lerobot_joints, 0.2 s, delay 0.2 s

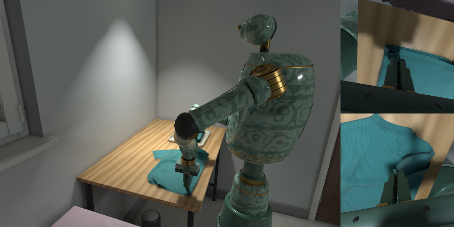R joints 2 10 -11 106 142 132 36, 339 -229 114, -1 0 -100, -94 -33 1, 4. L joints 65 27 -122 96 71 -63 11, 316 139 51, 1 0 -100, 100 -9 1, 3. Torso joints 487. Base. Camera 165 1044 704, 25 -92 -30, -96 -26 2
{"right_j1.pos": 1.8, "right_j2.pos": 10.0, "right_j3.pos": -10.9, "right_j4.pos": 106.4, "right_j5.pos": 141.6, "right_j6.pos": 132.1, "right_j7.pos": 35.8, "right_grip.pos": 4, "left_j1.pos": 65.4, "left_j2.pos": 26.6, "left_j3.pos": -121.8, "left_j4.pos": 96.2, "left_j5.pos": 70.7, "left_j6.pos": -62.7, "left_j7.pos": 10.7, "left_grip.pos": 3, "t1.pos": 486.9, "forward.pos": 0.0, "left.pos": 0.0, "turn_left.pos": 0.0}

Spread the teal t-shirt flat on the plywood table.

{"right_j1.pos": 3.4, "right_j2.pos": 8.1, "right_j3.pos": -9.6, "right_j4.pos": 101.1, "right_j5.pos": 143.1, "right_j6.pos": 127.0, "right_j7.pos": 34.7, "right_grip.pos": 6, "left_j1.pos": 65.0, "left_j2.pos": 26.1, "left_j3.pos": -121.6, "left_j4.pos": 94.6, "left_j5.pos": 71.2, "left_j6.pos": -62.0, "left_j7.pos": 9.5, "left_grip.pos": 0, "t1.pos": 486.9, "forward.pos": 0.0, "left.pos": 0.0, "turn_left.pos": 0.0}
